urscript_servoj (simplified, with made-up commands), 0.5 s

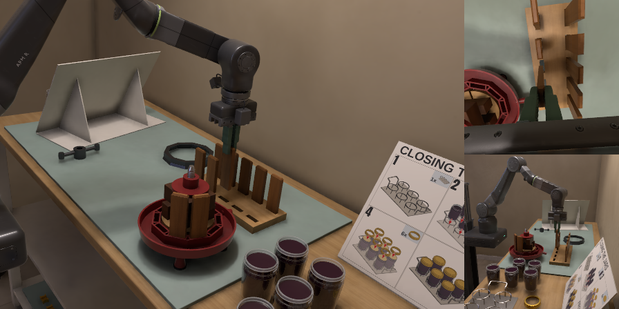R joints 14 47 62 0 71 -103, 635 -210 178, 0 1 -100, 100 -2 0, 9. Torso joints 520. Base. Camera -44 -929 600, 63 66 -40, 75 -66 10
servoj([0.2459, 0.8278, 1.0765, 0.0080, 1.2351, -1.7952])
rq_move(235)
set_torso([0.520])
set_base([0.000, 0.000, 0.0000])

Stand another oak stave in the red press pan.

servoj([0.4153, 0.7840, 1.0792, 0.0010, 1.2757, -1.4415])
rq_move(255)
